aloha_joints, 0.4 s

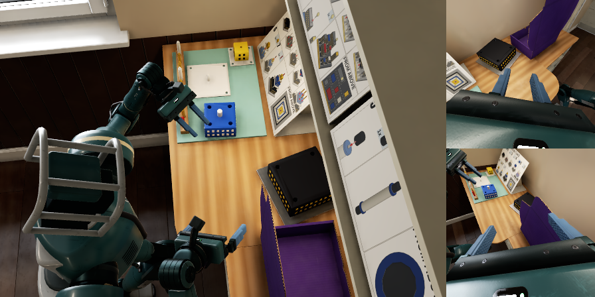R joints 84 38 -31 128 -90 89 9, 364 -61 426, 46 69 -56, 89 -32 33, 110. L joints 3 48 51 138 -79 98 -18, 328 312 296, 64 -55 -55, -73 -66 -18, 42. Torso joints 319. Base. Camera 357 -547 1623, 2 51 -86, 100 -7 -1
[0.052, 0.832, 0.884, 2.411, -1.386, 1.714, -0.308, 0.38, 1.462, 0.655, -0.540, 2.237, -1.566, 1.553, 0.149, 1.00, 0.319, 0.000, 0.000, 0.000]

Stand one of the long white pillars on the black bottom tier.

[-0.174, 0.813, 1.099, 2.421, -1.482, 1.714, -0.210, 0.26, 1.463, 0.655, -0.541, 2.237, -1.567, 1.554, 0.150, 1.00, 0.319, 0.000, 0.000, 0.000]
